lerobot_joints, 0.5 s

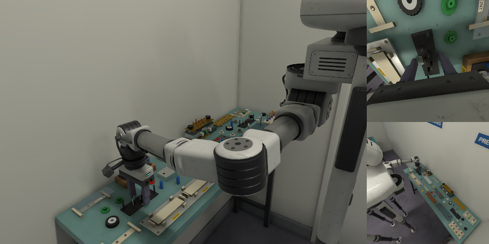R joints -92 88 97 102 93 84 80, 621 329 822, 0 0 -100, 100 -1 0, 55. Torso joints 621. Base. Camera 85 733 1347, 59 -71 -39, -78 -62 -5
{"j1.pos": -91.8, "j2.pos": 88.2, "j3.pos": 96.7, "j4.pos": 102.3, "j5.pos": 93.2, "j6.pos": 84.0, "j7.pos": 79.6, "grip.pos": 50, "t1.pos": 620.9, "forward.pos": 0.0, "left.pos": 0.0, "turn_left.pos": 0.0}

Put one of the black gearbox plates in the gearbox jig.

{"j1.pos": -91.7, "j2.pos": 87.6, "j3.pos": 97.5, "j4.pos": 102.1, "j5.pos": 94.0, "j6.pos": 83.3, "j7.pos": 79.6, "grip.pos": 14, "t1.pos": 620.9, "forward.pos": -0.1, "left.pos": -0.2, "turn_left.pos": 0.0}
